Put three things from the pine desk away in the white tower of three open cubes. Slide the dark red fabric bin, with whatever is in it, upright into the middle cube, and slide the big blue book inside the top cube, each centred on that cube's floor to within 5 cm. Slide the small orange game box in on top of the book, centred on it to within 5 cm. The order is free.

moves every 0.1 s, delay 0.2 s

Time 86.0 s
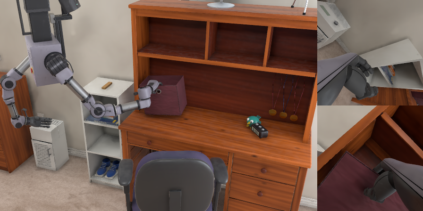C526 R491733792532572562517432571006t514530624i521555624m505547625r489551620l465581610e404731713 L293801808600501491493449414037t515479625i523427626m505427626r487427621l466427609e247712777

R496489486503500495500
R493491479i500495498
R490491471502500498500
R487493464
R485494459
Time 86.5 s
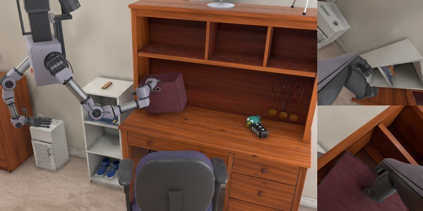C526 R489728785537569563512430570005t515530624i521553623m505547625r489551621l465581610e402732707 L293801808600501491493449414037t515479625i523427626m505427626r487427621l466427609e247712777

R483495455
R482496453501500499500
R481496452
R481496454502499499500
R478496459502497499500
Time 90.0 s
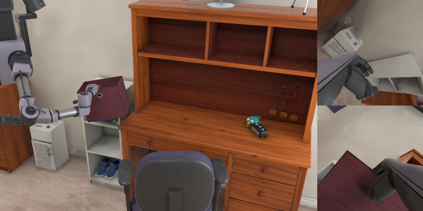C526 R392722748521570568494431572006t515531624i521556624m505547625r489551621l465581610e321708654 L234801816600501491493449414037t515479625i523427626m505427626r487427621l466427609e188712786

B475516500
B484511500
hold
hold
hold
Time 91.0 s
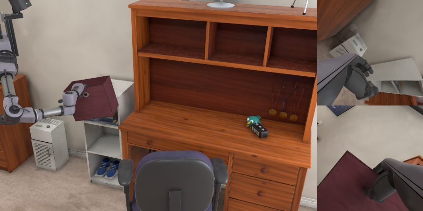C526 R373722751522570568494431572006t514531624i521556624m505547625r489551621l465581610e302708656 L215801820600501490492449414037t515479625i523427626m505427626r487427621l466427609e169712789

R500499500
R500501500 L500502500
R500504500e501504499 L500506500e500506500
R501508500e501509499 L501510500e499510500
R501513500e501514500 L501514500e499514500
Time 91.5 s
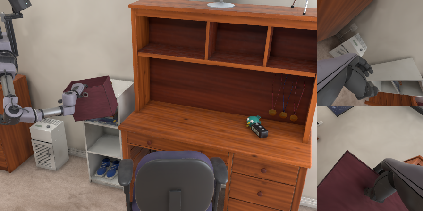C526 R372722751521570568494431572006t514531624i521556624m505547625r489551621l465581610e302708656 L214801819600501490492449414037t515479625i523427626m505427626r487427621l466427609e169712789

R501517501e500519501 L500518500e500518500
R500521501e500524501 L501522501e500522500
R501524501e500526503 L501525500e502525501
R501527501e498529505 L501528500e504528502
R501527501e498529505 L500529500e504528503
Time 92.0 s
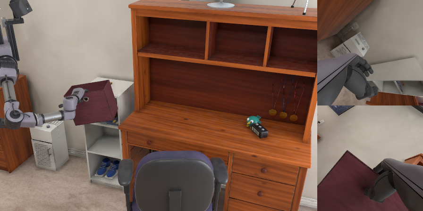C526 R372731751522570568494431572006t514531624i521556624m505547625r489551621l465581610e302717656 L215810820600501490492449414037t515479625i523427626m505427626r487427621l466427609e169721789

R501523501e500524502 L500525500e502525501
R501521500e500523501 L501522500e501522500
R501521500e500522501 L501522499e500522500
R501522501e500523501 L501523500e500523500
R500521501e500523501 L500522500e500522500
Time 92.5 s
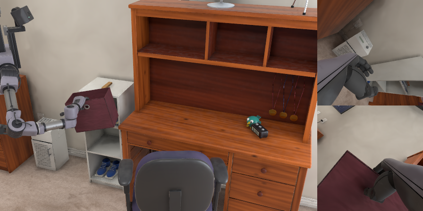C526 R372745751521570568494431572006t514531624i521556624m505547625r489551621l465581610e301731657 L215824820600501490492449414037t515479625i523427626m505427626r487427621l466427609e170735789

R501520501t506535484m500490493r500496498e500522501 L500522500e500522500
R501521500e500523501 L500523500e500523501
R501519500e501521500 L501521500e499521500
R501521501e500523501 L501522500e500522500
R501523501e500525502 L501524500e501524500
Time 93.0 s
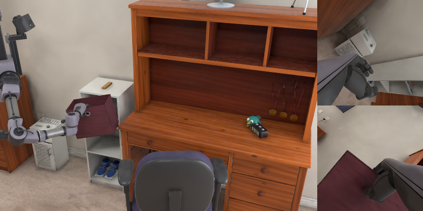C526 R372758751522570568494431572006t515531624i521556624m505547625r489551621l465581610e301743657 L214837819600501490492449414037t515479625i523427626m505427626r487427621l466427609e170748789

R501522501e500523501 L501523501e500523500
R500521500e500523501 L500523500e500523500
R501521500e500522500 L500522500e500522500
R501520501e501522501 L501522500e500521500
R501522501e500524501 L501523500e500523500
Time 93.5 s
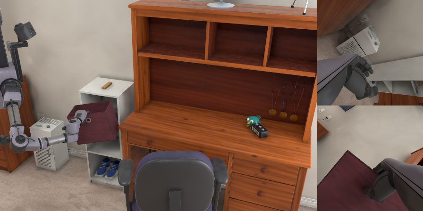C526 R372770751521570568494431572006t515531624i521557624m505547625r489551621l465581610e301756657 L215849820600501490492449414037t515479625i523427626m505427626r487427621l466427609e170760789

R501522501e500523501 L501523500e501523500
R501522500e500523501 L501522500e501522500
R501521500e500522501 L501522500e500522500
R501519501e501521500 L500521500e499521499
R501515501e502517498 L500517500e497517498
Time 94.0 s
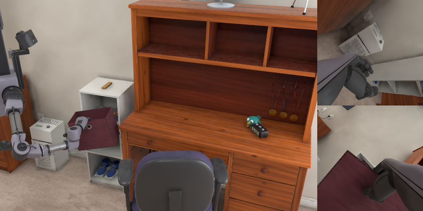C526 R372782751522570568494431572006t515531624i521557624m505547625r489551621l465581610e301768657 L215861820600501490492449414037t515479625i523427626m505427626r487427621l466427609e170772789

R501510501e502512498 L501512500e497512498
R500507500 L501508500
hold
hold
R501500501
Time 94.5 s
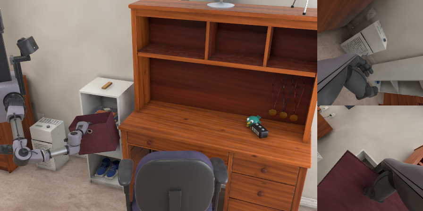C526 R372790751522570568494431572006t515531624i521557624m505547625r489551621l465581610e302776656 L215869819600501490492449414037t515479625i523427626m505427626r487427621l466427609e168780788

L501501500
hold
hold
hold
hold
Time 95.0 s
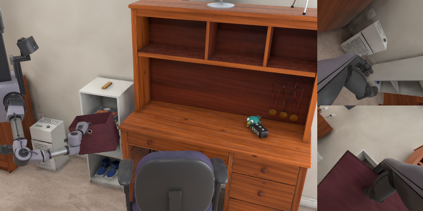C526 R372791751521570569494431572006t515531624i521557624m505547625r489551621l465581610e302777656 L215869820600501490492449414037t515479625i523427626m505427626r487427621l466427609e169780789

R501499500
hold
hold
hold
R499503503502502499500
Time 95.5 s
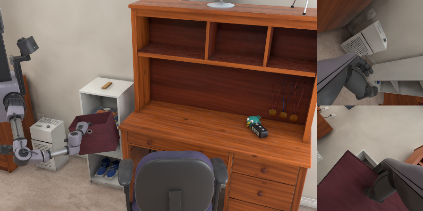C526 R372791751521570568494431572006t515531624i521557624m505547625r489551621l465581610e302777656 L215869820600501490492449414037t515479625i523427626m505427626r487427621l466427609e169780789

R496509505502503499500t504535484i500493498m500490494r500497499
R493515508502504500500
R491520510502506500500
R488526512503507501500
R486532513503508501500
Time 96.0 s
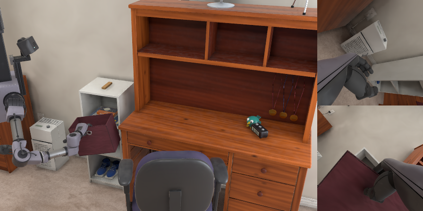C526 R371795753524570567497432573006t515531624i521556624m505547625r489551621l465581610e299780657 L215870819600501490492449414037t515479625i523427626m505427626r487427621l466427609e169781789

R486535513503507501500
R485536512504506501500
R485537510504505501500
R485537509505504501500
R485537509505504502500
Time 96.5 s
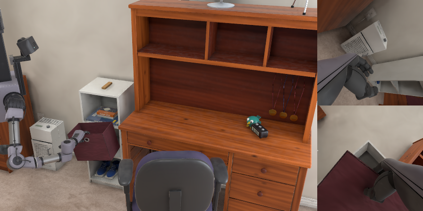C526 R364813759531570564509431571006t515531624i521556624m505547625r489551621l465581610e283795668 L215869820600501491493449414037t515479625i523427626m505427626r487427621l466427609e169780789

R485536510505503502500
R487532508504503501500
R490526506504503501500
R493519504504502500500
R495513503
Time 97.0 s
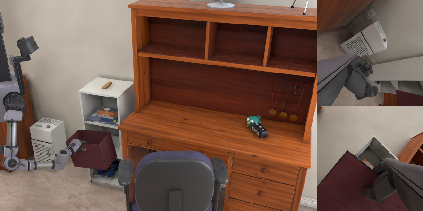C526 R356834764533569565517428567006t514531624i521556624m505547625r489551621l465581610e269805683 L214869820600501491493449414037t515479625i523427626m505427626r487427621l466427609e169781789

R498505502
hold
hold
hold
hold
